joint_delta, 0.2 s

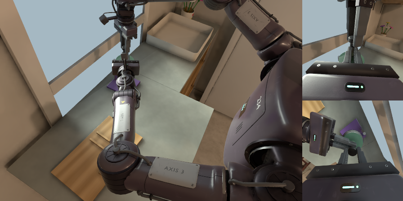R joints 117 8 -139 50 -73 48 -114, 646 -198 243, 0 -1 -100, 88 -48 0, 26. L joints 71 13 -99 73 15 -4 -103, 644 -195 206, 56 -83 -9, -83 -56 0, 7. Torso joints 786. Base. Camera 269 407 757, 21 -60 -77, -88 -46 12

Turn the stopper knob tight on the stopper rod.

R480504538472458472733474 L499500499499501501499493 T501 B500500500
